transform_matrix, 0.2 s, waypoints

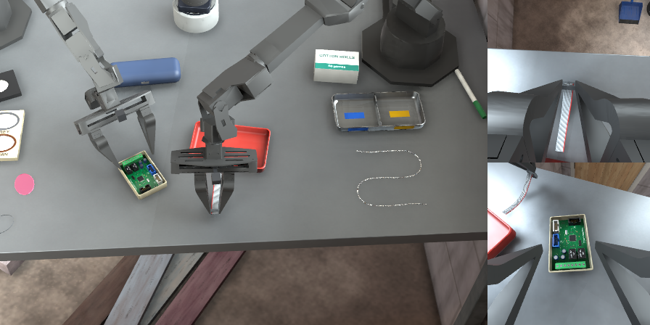R 424 -65 37, 54 41 -73, 60 -80 -1, 66. L 521 98 35, 41 4 -91, 12 -99 1, 16. Camera 1310 207 1232, -60 -4 -80, -9 100 1
right matrix: 0.591 0.596 0.543 0.424 0.428 -0.803 0.415 -0.065 0.683 -0.013 -0.730 0.037; gripper: 0.066
left matrix: 0.906 0.122 0.406 0.521 0.117 -0.992 0.038 0.098 0.407 0.013 -0.913 0.035; gripper: 0.016

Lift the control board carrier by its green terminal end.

right matrix: 0.593 0.594 0.544 0.423 0.424 -0.804 0.417 -0.064 0.685 -0.016 -0.729 0.023
left matrix: 0.906 0.125 0.405 0.523 0.120 -0.992 0.038 0.099 0.406 0.014 -0.914 0.027; gripper: 0.006
